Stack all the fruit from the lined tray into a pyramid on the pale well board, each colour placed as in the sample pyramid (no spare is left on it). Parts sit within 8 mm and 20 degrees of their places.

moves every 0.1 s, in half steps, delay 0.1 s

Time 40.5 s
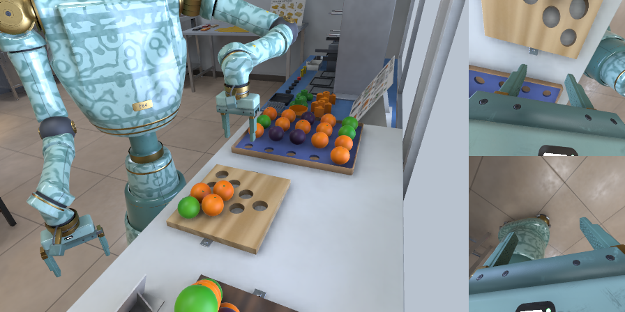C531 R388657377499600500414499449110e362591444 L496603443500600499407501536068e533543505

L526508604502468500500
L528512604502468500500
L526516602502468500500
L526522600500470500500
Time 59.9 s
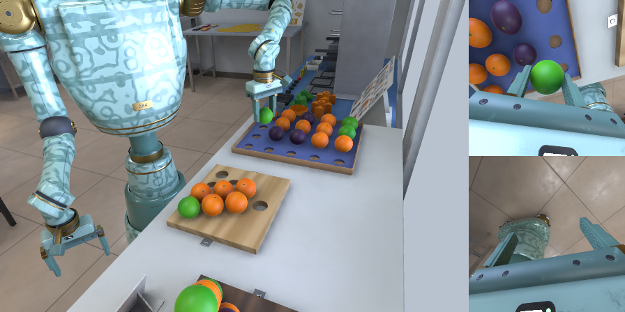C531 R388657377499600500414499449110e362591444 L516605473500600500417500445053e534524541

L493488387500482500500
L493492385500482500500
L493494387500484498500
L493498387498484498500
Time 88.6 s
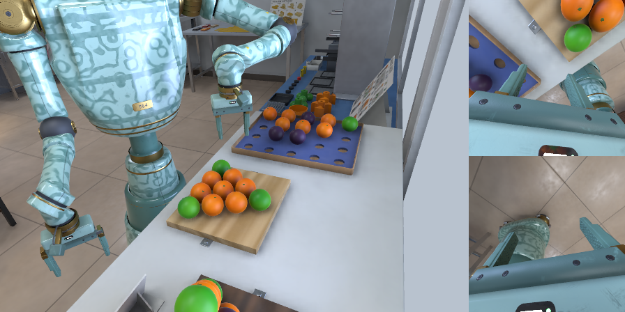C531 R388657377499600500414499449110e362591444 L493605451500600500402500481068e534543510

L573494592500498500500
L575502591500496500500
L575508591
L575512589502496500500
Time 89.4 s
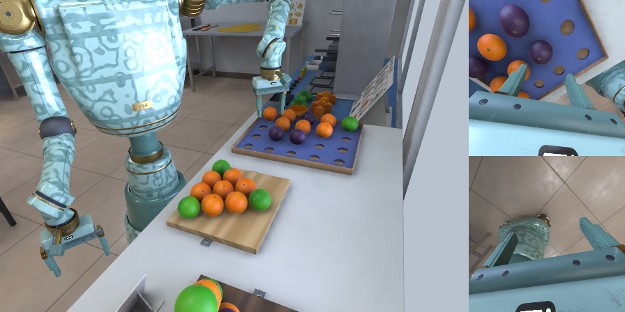C531 R388657377499600500414499449110e362591444 L524608489500600500403500477068e531515550

L543528553
L530522536500498500500
L517514521
hold
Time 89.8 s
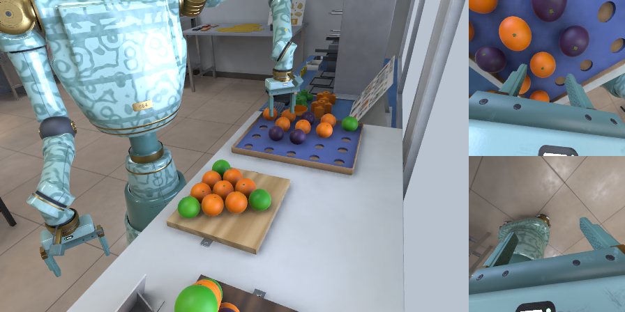C531 R388657377499600500414499449110e362591444 L534613500500600500403499475068e529510553

hold
hold
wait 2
L498500498
hold
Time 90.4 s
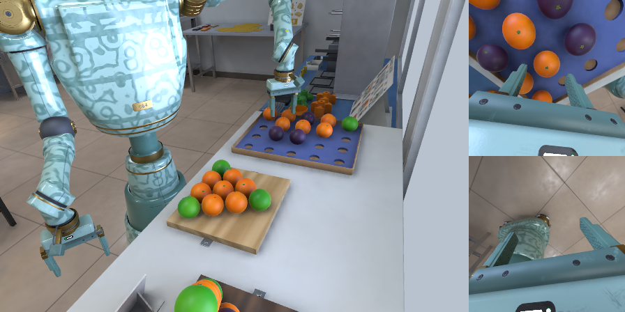C531 R388657377499600500414499449110e362591444 L534614501500600500403500475068e528509554

hold
hold
L500520500
L500540500
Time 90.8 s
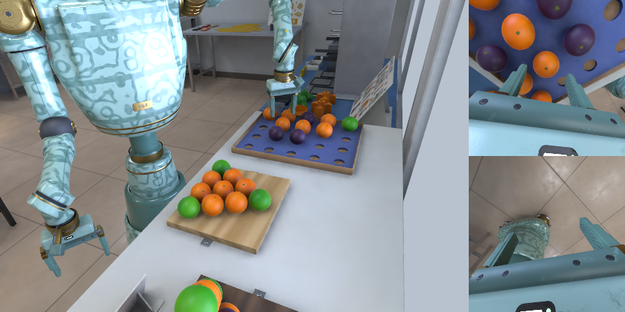C531 R388657377499600500414499449110e362591444 L534614501500600499403500475068e529510553

L502552500
L502550500
L500536500
L498520500
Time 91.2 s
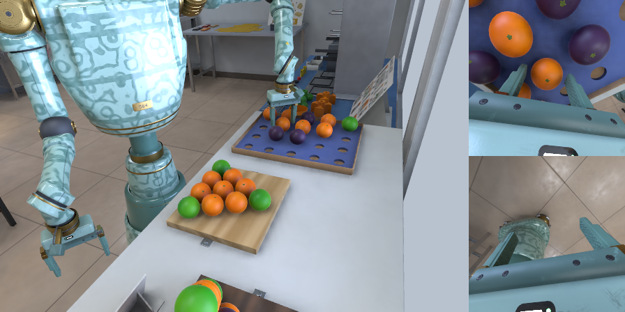C531 R388657377499600500414499449110e362591444 L535625501499600500403499475068e530516550

L500508500
L500502500
L500500500
L500500500500500498483
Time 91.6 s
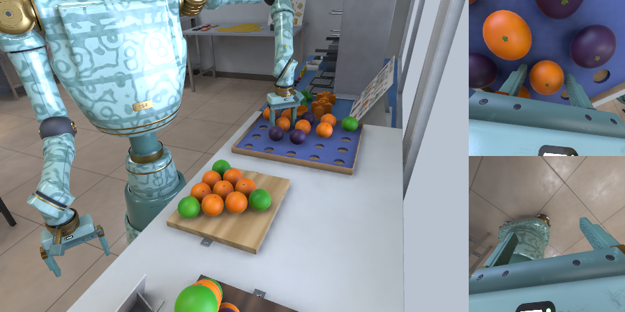C531 R388657377499600500414499449110e362591444 L535627501500600500403500475068e531518549

hold
hold
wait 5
L500498502
hold
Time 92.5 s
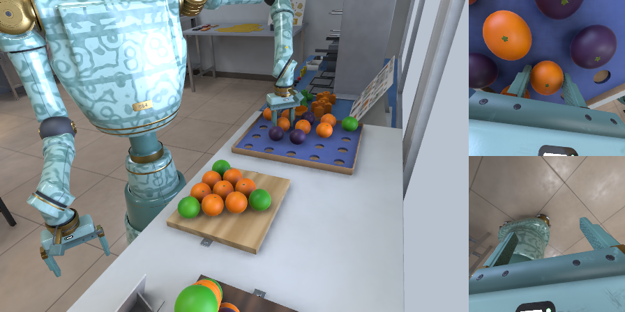C531 R388657377499600500414499449110e362591444 L535627501500600500403500475054e531518549

hold
L500498500
hold
L500496500
L500480500
L498458498
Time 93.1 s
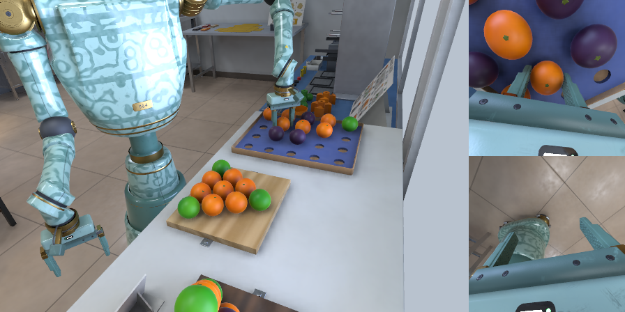C531 R388657377499600500414499449110e362591444 L535626501500600500403500475054e531518549

L493438490500498500500
L483426475
L467432448
L452444423500498502500
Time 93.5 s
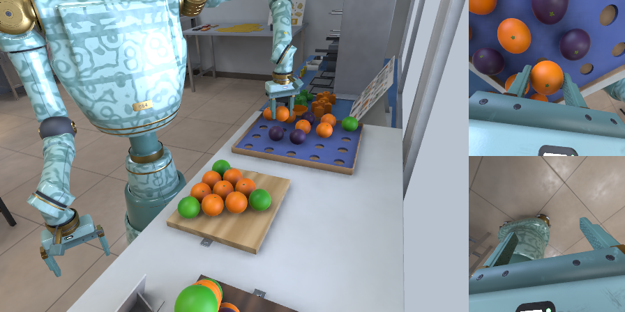C531 R388657377499600500414499449110e362591444 L532613497501600500403501474054e529511552

L443458409
L442468402500498500500
L440476402
L438482402500498500500e521568413
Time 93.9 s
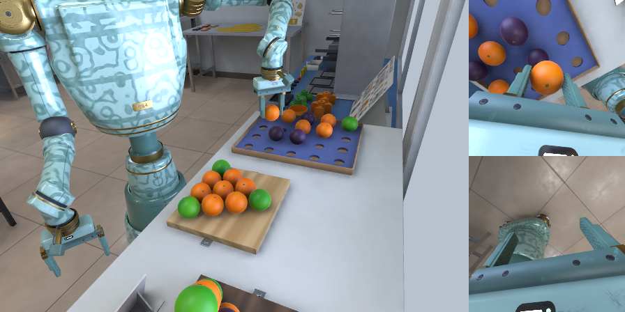C531 R388657377499600500414499449110e362591444 L521605478500600500404500473054e533519546

L438486400e516566401
L440490400500498500500e508564392
L438494402
L438496402500498500500
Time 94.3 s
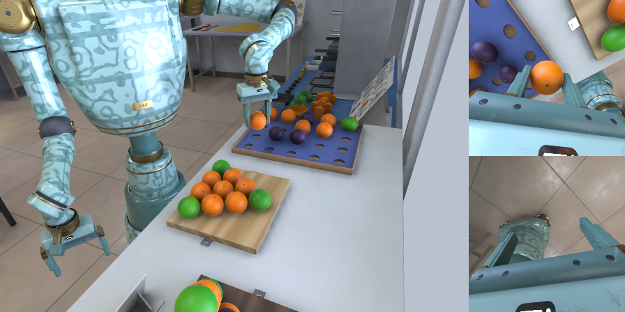C531 R388657377499600500414499449110e362591444 L508602457500600500404500471054e536534526

L436498400
L436500400
L438502400498498500500
L438506402
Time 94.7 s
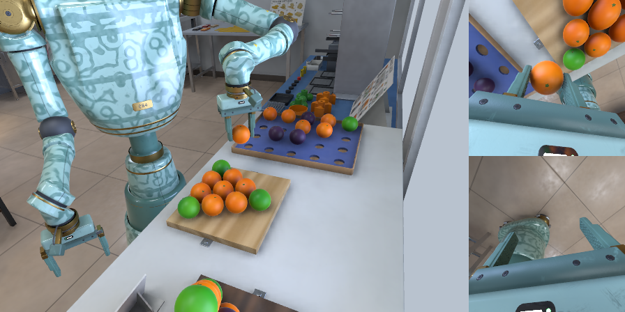C531 R388657377499600500414499449110e362591444 L494602436500600501404500471054e533543501

L438510402498498500500
L438514402
L439518404498498500500
L441524406
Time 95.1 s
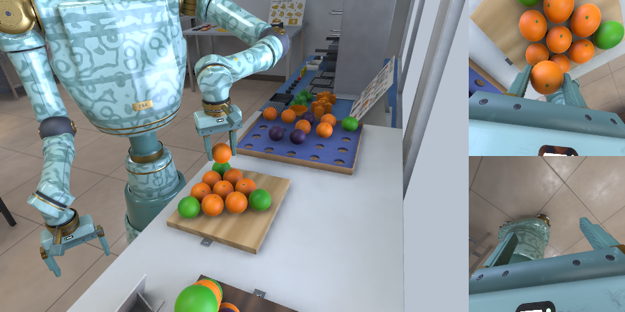C531 R388657377499600500414499449110e362591444 L481605415500600501405500469054e523547478

L449528419498498500500
L458530433
L471530452
L480528467
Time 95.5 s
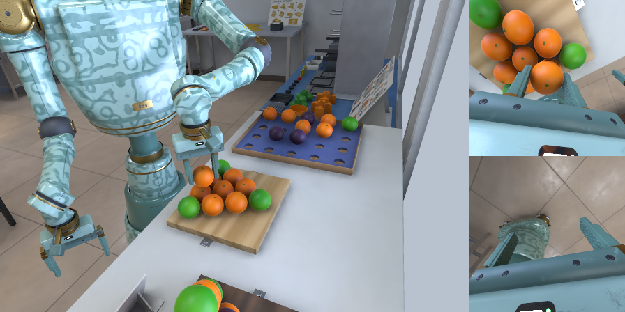C531 R388657377499600500414499449110e362591444 L471611399500600501405501468054e508550462

L489524481
L496516492
L500508498
L500502500
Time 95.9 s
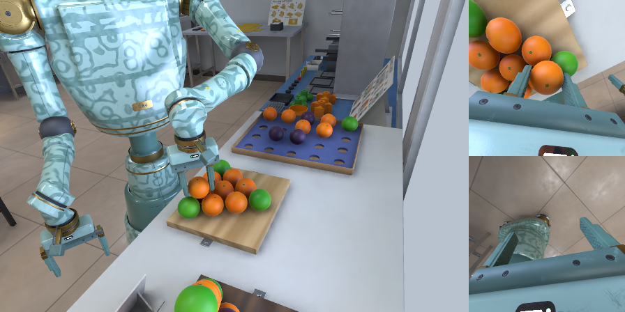C531 R388657377499600500414499449110e362591444 L469615395500600500405500468054e502552459

hold
hold
L500500500500498500515
hold
hold
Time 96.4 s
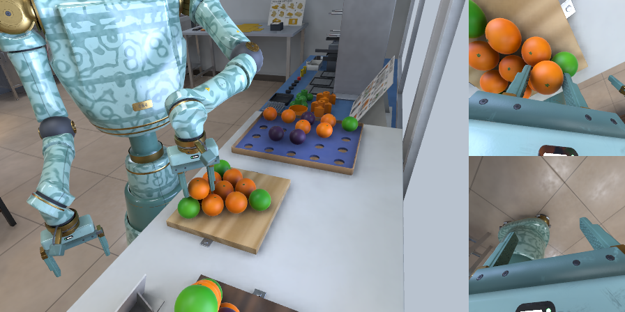C531 R388657377499600500414499449110e362591444 L469615395500600500406500467069e502552459

hold
L500488502
L500470502500498500500
L506448508500496500500
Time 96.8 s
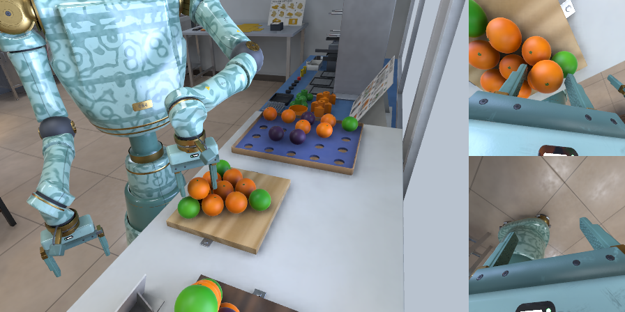C531 R388657377499600500414499449110e362591444 L469614395500600500406500467069e502552459

L515434523500494500500
L529434544500492500500
L544444567502490500500e567476550
L555460583502490500500
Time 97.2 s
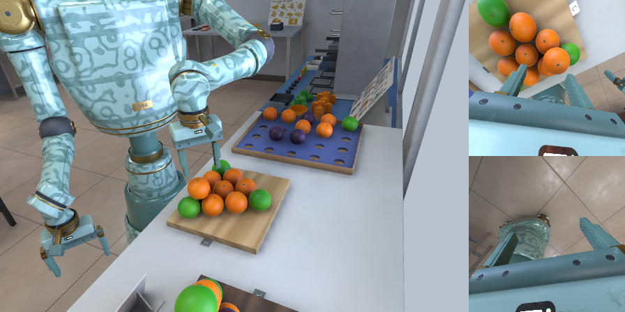C531 R388657377499600500414499449110e362591444 L473601401500600499407500463069e510546461

L561476592502490500500
L563488594502488500500
L561498596502488500500
L561504596502490500500
